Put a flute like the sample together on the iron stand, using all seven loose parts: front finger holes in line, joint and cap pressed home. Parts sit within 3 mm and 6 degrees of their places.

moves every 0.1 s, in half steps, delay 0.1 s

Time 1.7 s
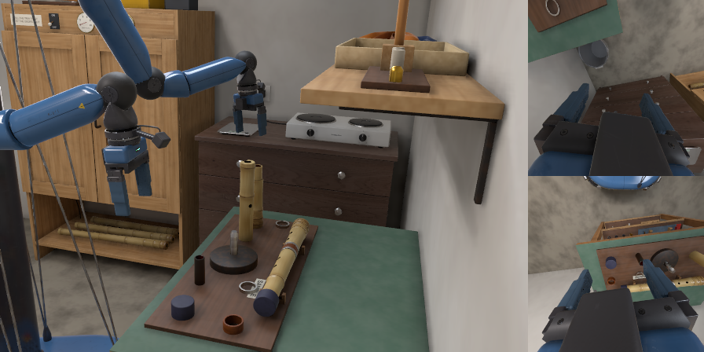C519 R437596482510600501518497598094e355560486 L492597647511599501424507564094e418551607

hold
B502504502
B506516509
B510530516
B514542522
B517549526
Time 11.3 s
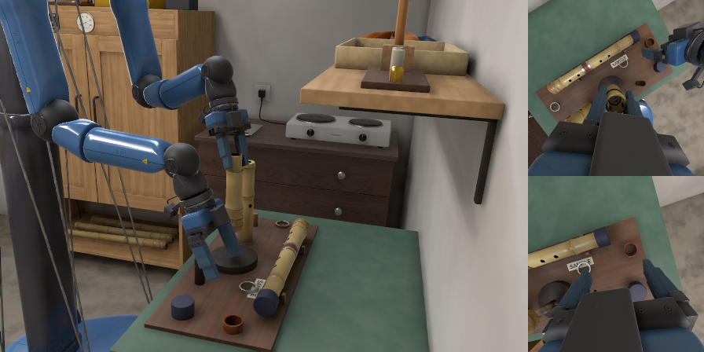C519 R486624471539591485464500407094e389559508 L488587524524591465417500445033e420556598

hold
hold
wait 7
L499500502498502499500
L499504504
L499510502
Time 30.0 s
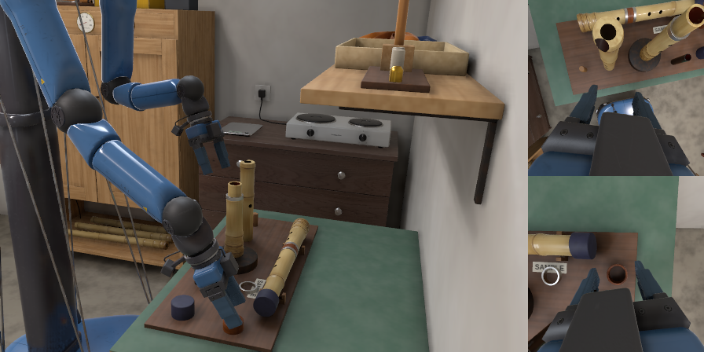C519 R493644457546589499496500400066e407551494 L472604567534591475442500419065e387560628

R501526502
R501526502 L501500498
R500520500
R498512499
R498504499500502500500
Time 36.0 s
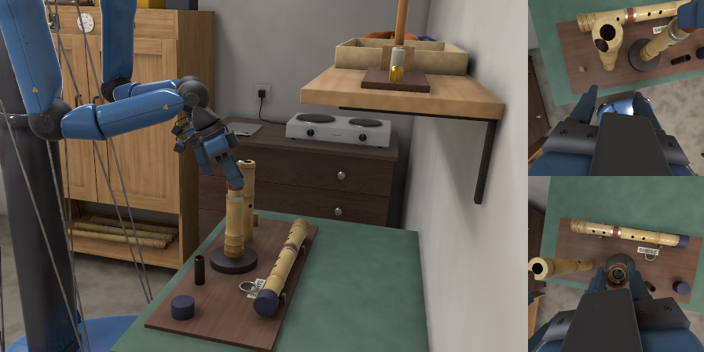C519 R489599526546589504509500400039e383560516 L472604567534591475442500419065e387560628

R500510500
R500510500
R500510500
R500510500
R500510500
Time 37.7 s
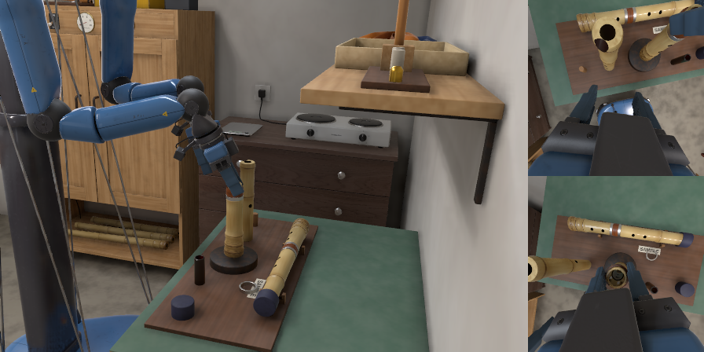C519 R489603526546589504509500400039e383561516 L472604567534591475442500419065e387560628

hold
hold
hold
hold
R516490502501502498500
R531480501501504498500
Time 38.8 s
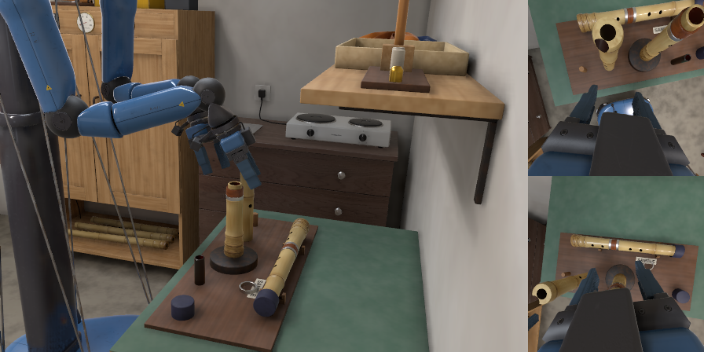C519 R500595522548588502503500400067e393559516 L472604567534591475442500419065e387560628

R487528421499514496500
R483556430501516496500
R483576443501518498500
R488586455498520499500
R493590465498520499500
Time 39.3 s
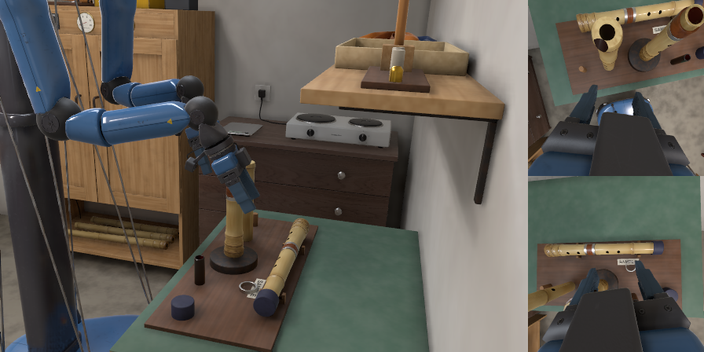C519 R498606503550586495489501401067e389560514 L472604567535591475442500419065e387560628

R499594473500522500500
R504594478500524500500
R505590483499522502500
R506584487501522504500
R507570491501520504500
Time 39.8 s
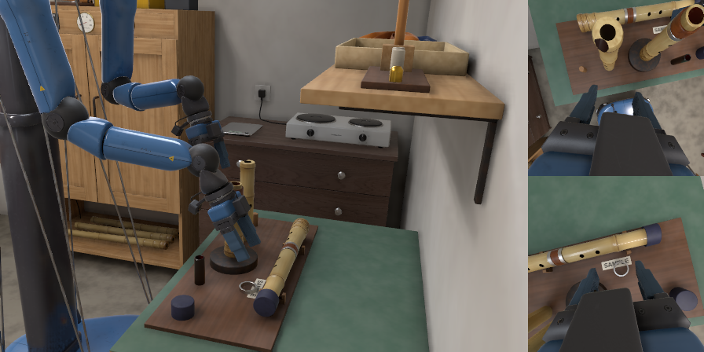C519 R498631496547587485469500405067e394558513 L472604567534591475442500419065e387560628

R506554493501516502500
R505536497501510502500
R502522499501506502500
R500510500
hold
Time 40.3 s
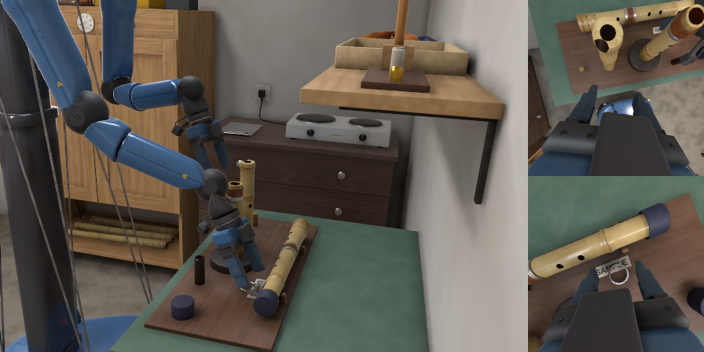C519 R499645494542588480456500410067e405555512 L472604567534591475442500419065e387560628

R498500499
hold
hold
R500500500
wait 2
R500512500500502500500
R501522498
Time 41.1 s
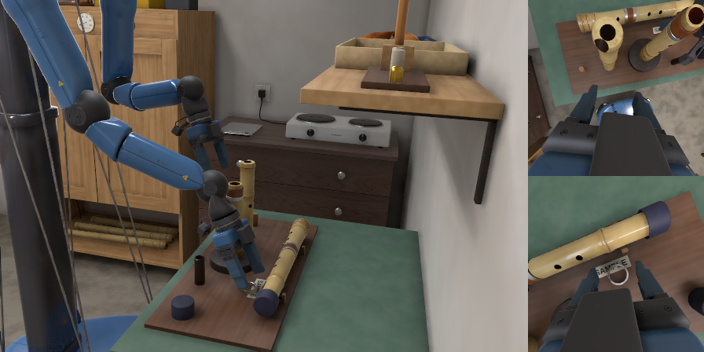C519 R499646494542589480456500410067e405555512 L472604567534591475442500419065e387560628

R500522500
R500516500
hold
R500502500
hold
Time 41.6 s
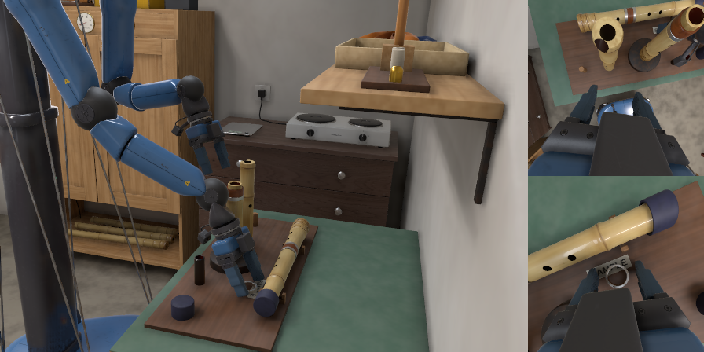C519 R499651494542589479455500410067e409553512 L472604567534591475442500419065e387560628

hold
hold
R500500500499500502460
R500500500499500502460
R500498500500500500460
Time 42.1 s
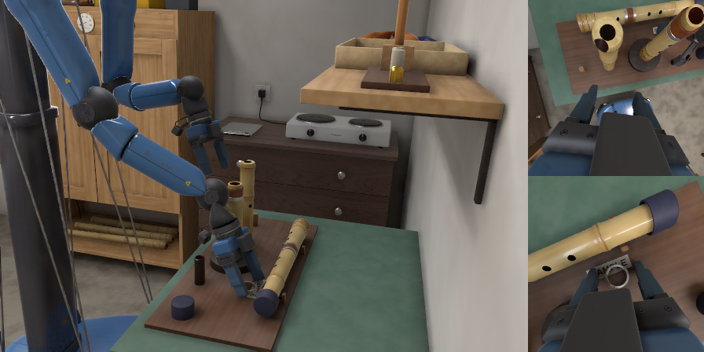C519 R499651494541589479455500411067e410553512 L472604567534591475442500419065e387560628

hold
R498500499500500500460
R500500500500500500460
R500500500500500500490
R500500500500500500490
R500490500500498500490
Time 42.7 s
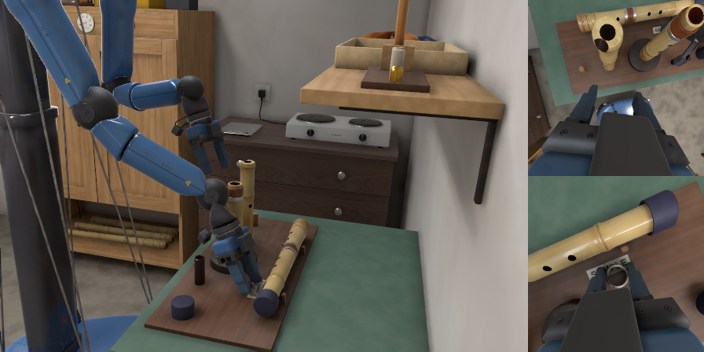C519 R499651494541589479455500410041e410553512 L472604567534591475442500419065e387560628

R500470500500496500500
R501446502501492498500
R499426504500486500500
R498410508500482500500
R499400512500480500500
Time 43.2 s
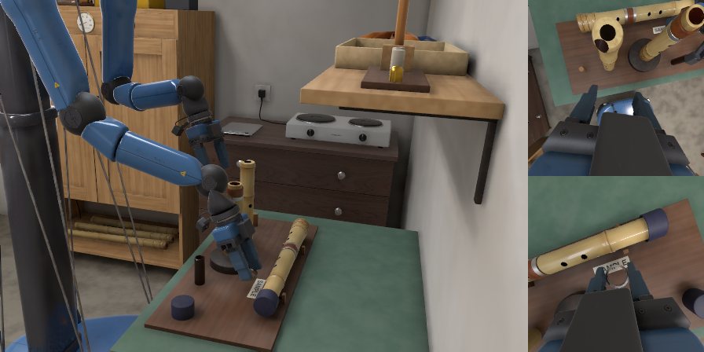C519 R499640494542589482461500408041e401556512 L472604567534591475442500419065e387560628

R497398518500480500500
R496400522500478500500
R492402529500478500500
R490402537500478500500
R485408546500478500500
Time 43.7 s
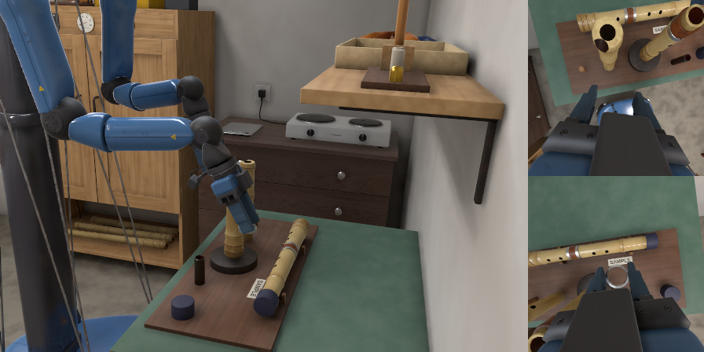C519 R498612499546589491481500402041e391559513 L472604567534591475442500419065e387560628

R483412558500478500500
R481428567500480500500
R475454578502480501500
R476480576502482501500
R481500565500486500500
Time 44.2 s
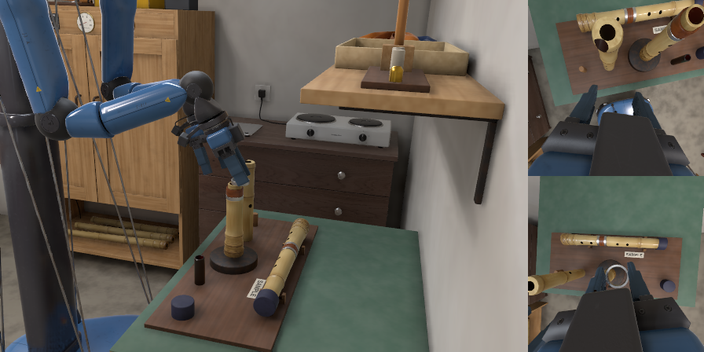C519 R492591516547588500501500400041e387560515 L472604567534591475442500419065e387560628

R487514544500490500500
R494520519500494500500
R498518506
R499508502502498501500
R500502500
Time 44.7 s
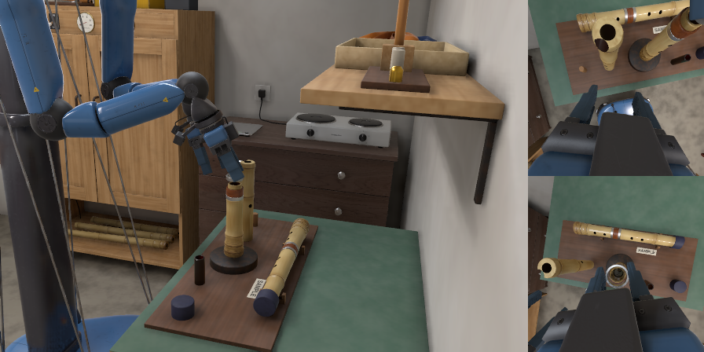C519 R489594526547588504509500400041e384560516 L472604567534591475442500419065e387560628

R500500500500500500500
hold
hold
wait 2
R500500500
R502504501
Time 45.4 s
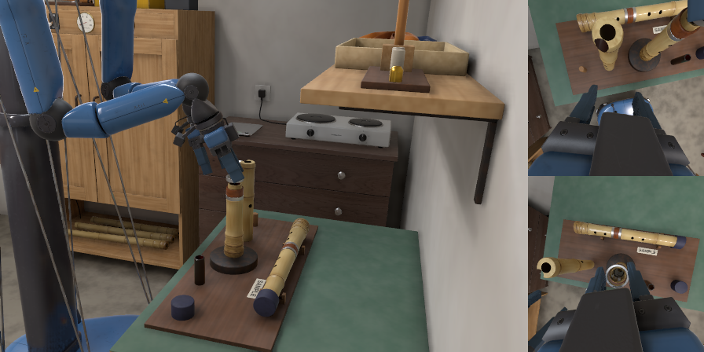C519 R489594526546589505509500400041e384560516 L472604567534591475442500419065e387560628

R502508501
R500508500
R498508499
R500510500
R500510500
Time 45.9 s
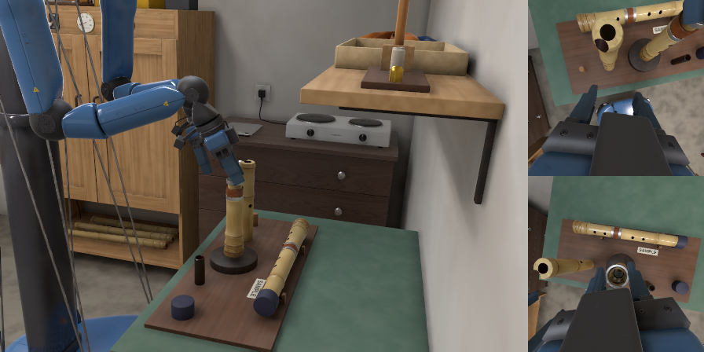C519 R489596526546589505509500400041e384560516 L472604567534591475442500419065e387560628

R500508500
R498508499
R498510499
R500508500
hold
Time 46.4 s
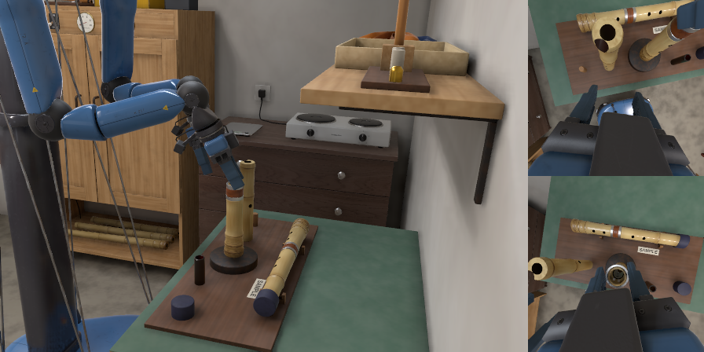C519 R489599526547588505509500400041e383560516 L472604567534591475442500419065e387560628

hold
hold
R502500501500500500500
hold
hold
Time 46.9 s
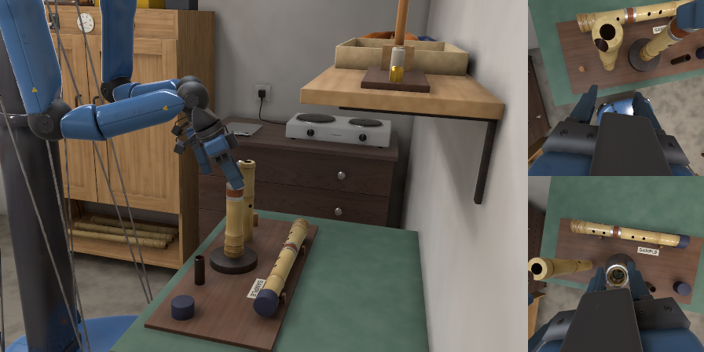C519 R489599526547588504509500400040e383560516 L472604567534591475442500419065e387560628

hold
R498500499500500500518
hold
hold
hold
hold
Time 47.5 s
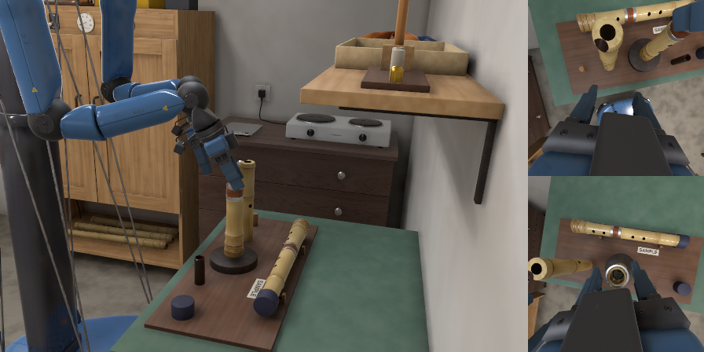C519 R489599526547588504509500400059e383560516 L472604567534591475442500419065e387560628

hold
R482492497499500502500
R459486490500502506500
R437488480500504506500
R424496468500504506500
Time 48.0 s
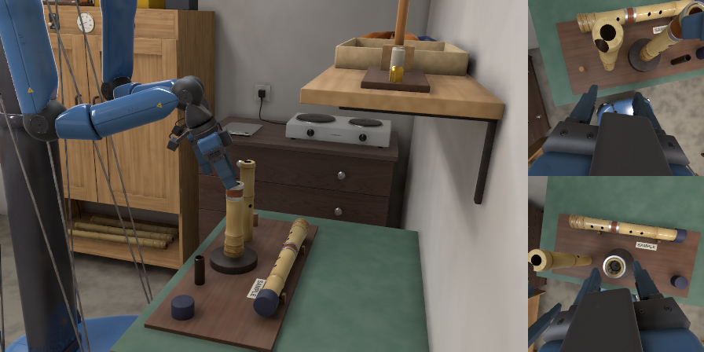C519 R483597524544590504508500400058e380561516 L472604567534591475442500419065e387560628

R425522451500506508500
R436548440498506508500
R458568436498506506500
R483578437501506504500
R516578444499506504500
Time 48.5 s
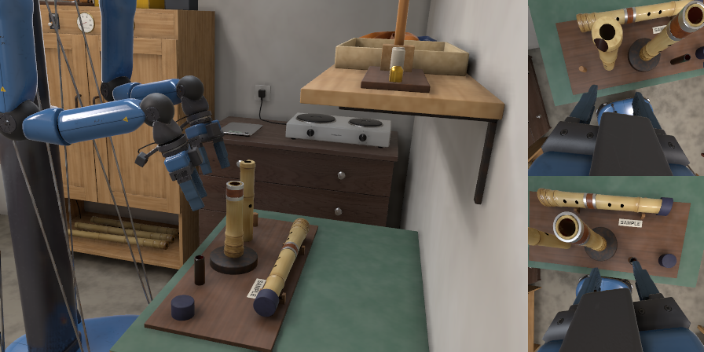C519 R467608509539592502503501400058e365561516 L472604567535591475442500419065e387560628

R540576455499506504500
R534582468499506502500
R516588480498506499500
R497578489
R488560497499502498500
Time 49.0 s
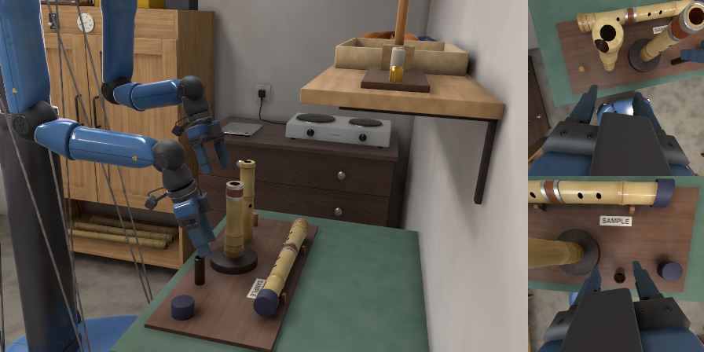C519 R473632500537593499498500400058e374561515 L472604567534591475442500419065e387560628

R487540501
R491526502501502498500
R496512501
R498504499
hold
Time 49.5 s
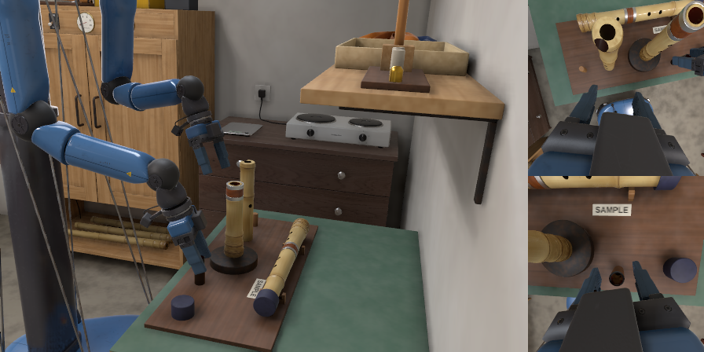C519 R471640500538592499496500400058e374561515 L472604567534591475442500419065e387560628

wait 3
R500500500500500500460
R502500501500500500460
R502500501500500500460
hold
hold
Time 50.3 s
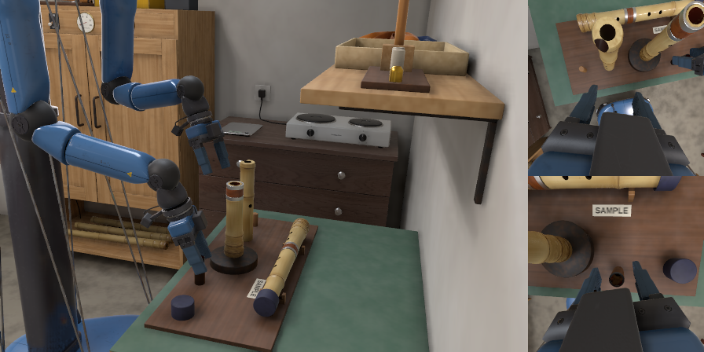C519 R471640500538592499496500400058e374561515 L472604567534591475442500419065e387560628

R498498499500500500460
R498498499500500500468
hold
hold
hold
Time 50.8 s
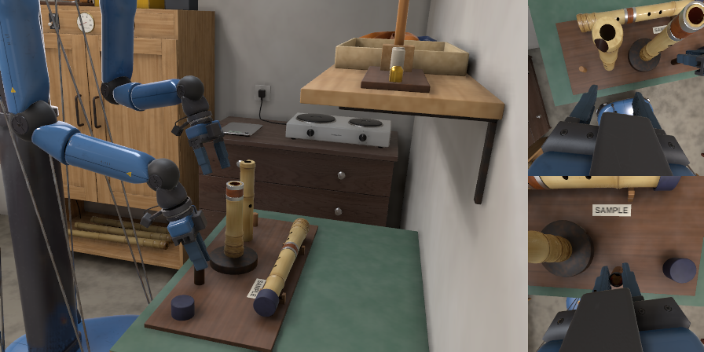C519 R471640499538592499496500400023e374561515 L472604567534591475442500419065e387560628

R500496500
R500480500
R500460500
R501438502
R502422507500498500500
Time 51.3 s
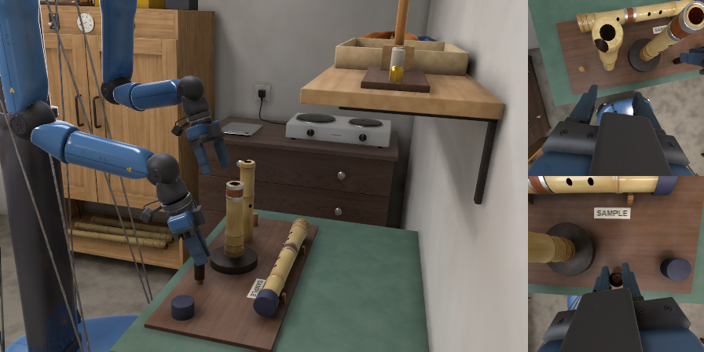C519 R471636499538592499496500400023e372561515 L472604567534591475442500419065e387560628

R507408512500494500500
R513400518500494500500
R518398524499494502500
R522400531
R525402536502494501500
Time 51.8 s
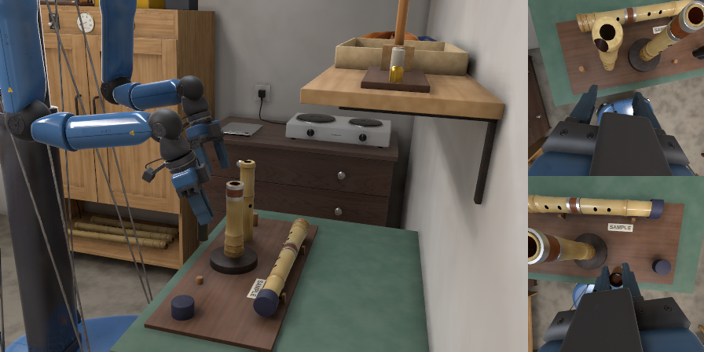C519 R473610503538592500500500400023e372561515 L472604567534591475442500419065e387560628

R528404539502494501500
R531408544500494500500
R534414547500494500500
R536434550502494501500
R536458548
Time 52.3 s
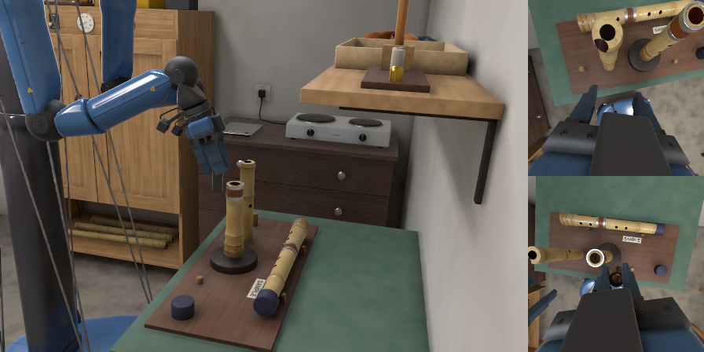C519 R481584515538592502506500400023e384560515 L472604567534591475442500419065e387560628

R535490545500496500500
R530514540
R518522526
R505520510
R499512502
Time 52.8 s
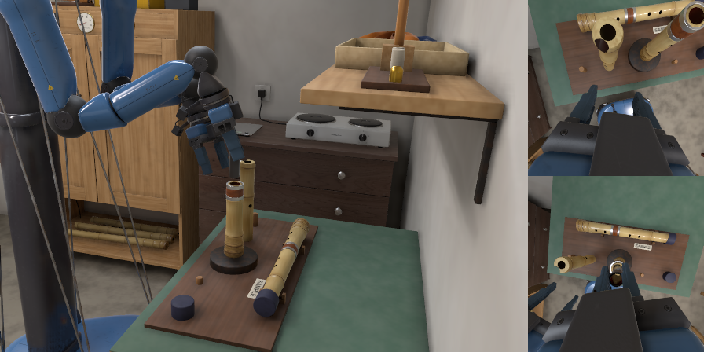C519 R489582526538593503508500400023e393559517 L472604567534591475442500419065e387560628

R498506499500498500500
hold
hold
hold
hold
hold
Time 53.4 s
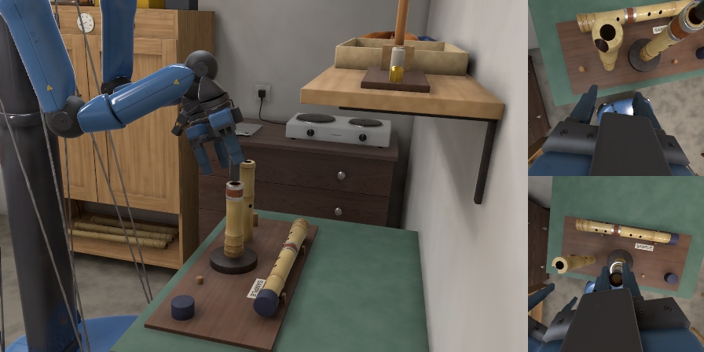C519 R489584526538592504509500400023e393559517 L472604567534591475442500419065e387560628

R501500498
R502504499
R502508501
R500508500
R498510499
R500510500
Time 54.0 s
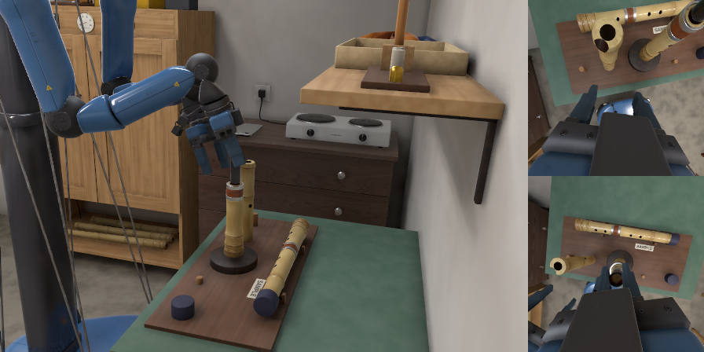C519 R489586526538592504509500400023e392559517 L472604567534591475442500419065e387560628

R500510500
R500510500
R500510500
R500510500
R500510500
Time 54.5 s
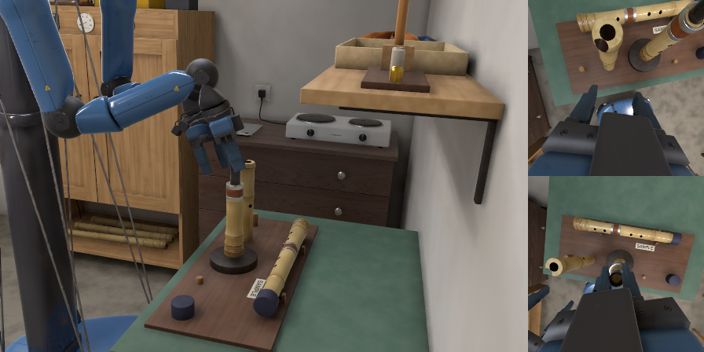C519 R489589526538592504509500400023e392559517 L472604567534591475442500419065e387560628

R500510500
R500510500
R498510499
R500510500
R500510500
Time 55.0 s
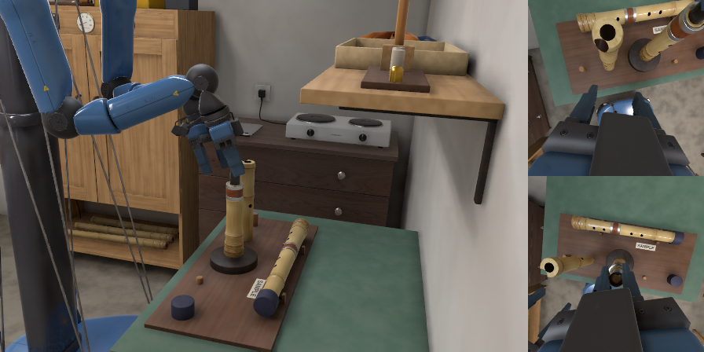C519 R489592526538592504509500400023e391559517 L472604567534591475442500419065e387560628

R500510500
R500510500
R500510500
R500510500
R500510500
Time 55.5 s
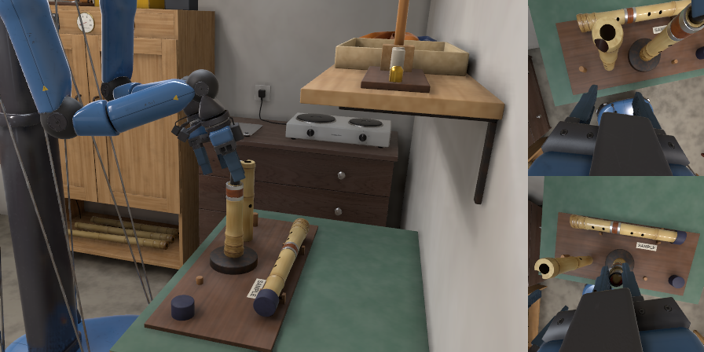C519 R489595526538592504509500400023e390559517 L472604567534591475442500419065e387560628

R500510500
R498512499
R500516500
R500520500
R500526500
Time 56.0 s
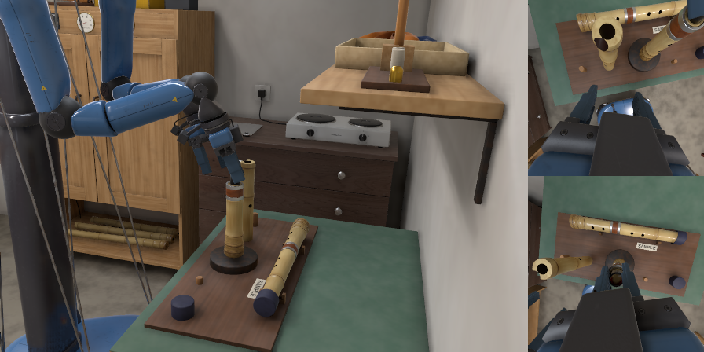C519 R489596526539592503509500400023e390559517 L471604567535590475442500419065e387560628

R500528500
R504502499500500500500
R502500499
hold
R500498500500500500500
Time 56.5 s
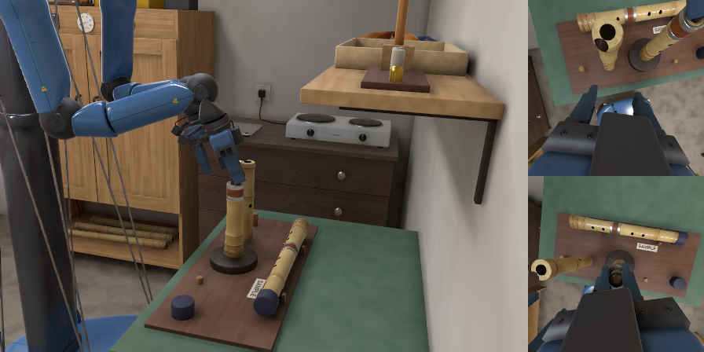C519 R490596526539592504509500400023e389560517 L472604567534591475442500419065e387560628

hold
hold
R500498500500500500524
R498500499
hold
hold
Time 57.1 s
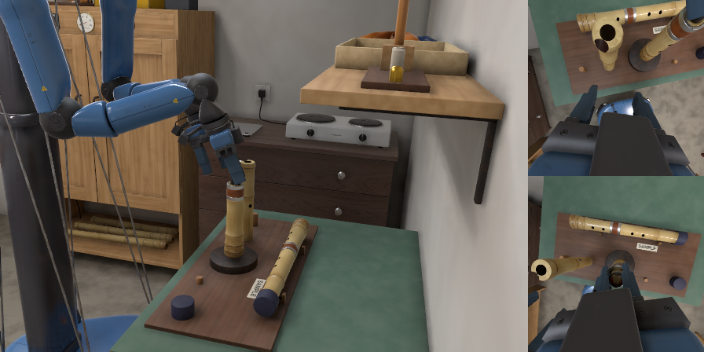C519 R490596526539592504509500400023e389559517 L472604567534591475442500419065e387560628

R498500501499500502500
hold
hold
R500498500
hold
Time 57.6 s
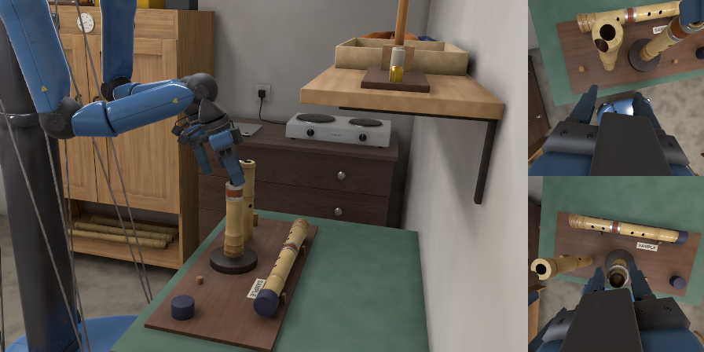C519 R489596526538592504509500400047e389559517 L472604567534591475442500419065e387560628

hold
R498500499 L499500502500502500510
R484502499500504500500 L504506509499506498500
R465502498500508500500 L510510517499512498500
R445506495500510500500 L518510530497520497500
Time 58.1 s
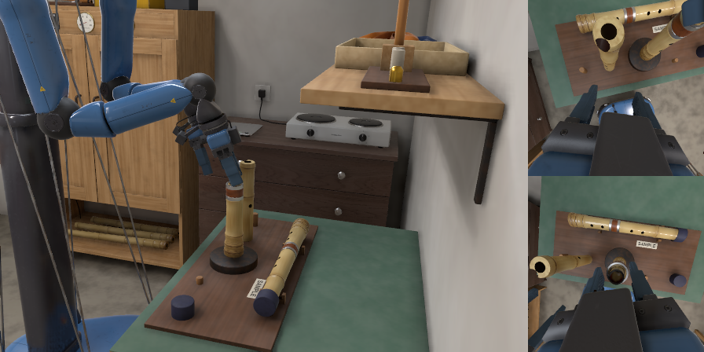C519 R487597526538592503507500400047e388560517 L472605568534590474439500421065e386560628

R434512489499512502500 L524508540495526494500
R439522480501512502500 L531498544495530494500
R453532468502512501500 L539488538495532494500
R476544452500512500500 L548480514495534494500
R495550438498514499500 L549476487495534496500
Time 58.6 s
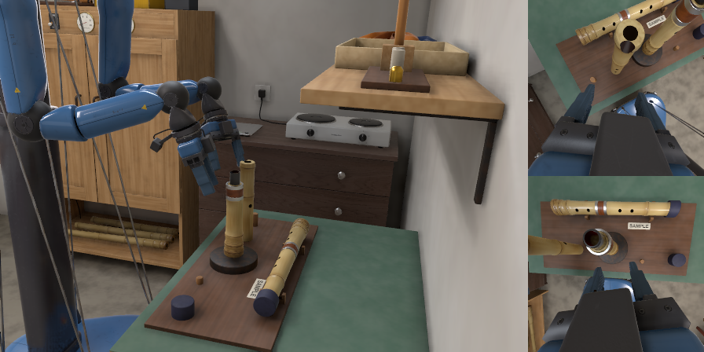C519 R472602520538593499496501400047e373561515 L481605578529587460420500440075e386560623

R501552425498514499500 L544482463495532496500
R503548418499514498500 L535490443497532497500
R506548421499514496500 L525494436496532499500
R510548430499514496500 L518498438494530498500
R512542443497512495500 L512500449494526498500
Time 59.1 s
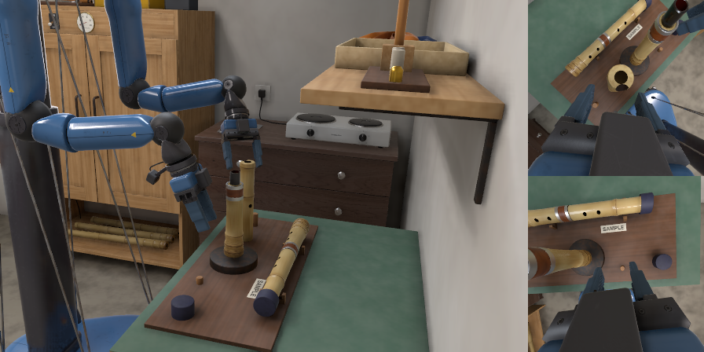C519 R473617499539592494483500401047e371561515 L491601566517584449405500468075e403561618

R510534457497510495500 L510502459496520499500
R508524471 L508502473498514499500
R507514483499504498500 L505500483498508499500
R502506492 L502498492498504499500
L499500498500502500500
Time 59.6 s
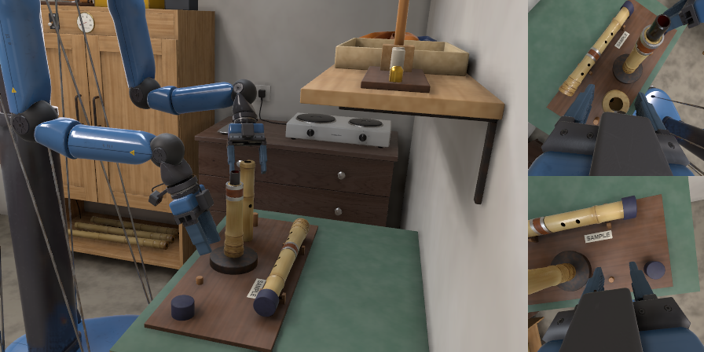C519 R476624490541591490476500403047e374561514 L494602557510583445401500483075e412560615

hold
hold
hold
L502500501500500500460
L500500500500500500460
L499498502500500500460
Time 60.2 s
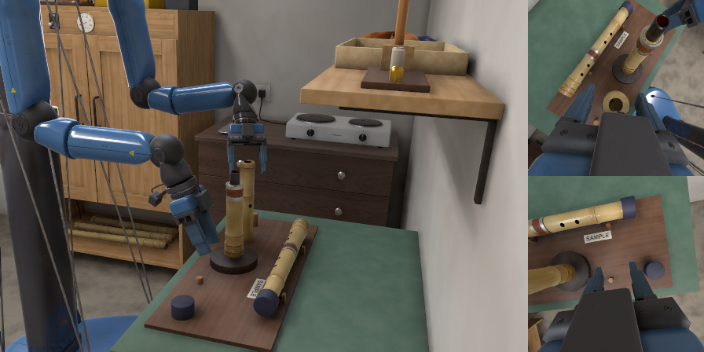C519 R476624490541591490476500403047e374561515 L494602557509583445401500483075e413560615

hold
hold
R501500498 L500500500500500500460
L500500500500500500460
L500500500500500500490
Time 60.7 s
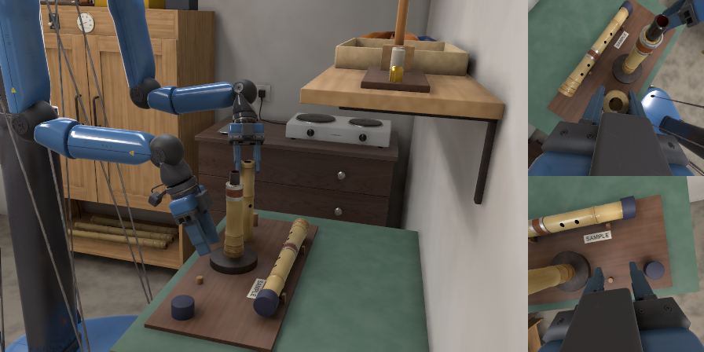C519 R476624490541591490476500403047e374561514 L493602557509583445401500483041e413560615

L500498500500500500490
L500482500500500500490
L500460500
L500446500
L499440498500498500500
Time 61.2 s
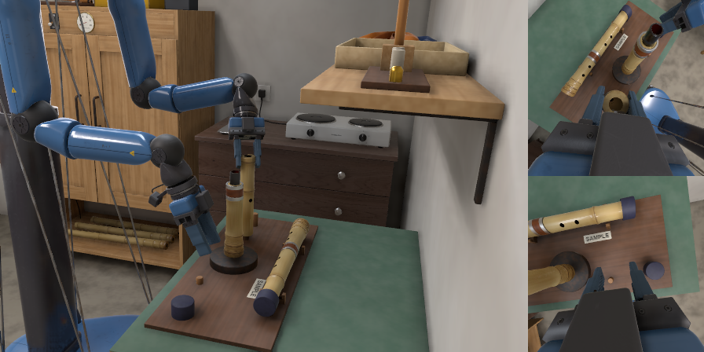C519 R476624490541591490476500403047e375561514 L493596557509583445401500483041e413560615

L501434498500494500500
L502430499498488499500
L504418495498480499500
L507406490500472500500
L510400480500468500500
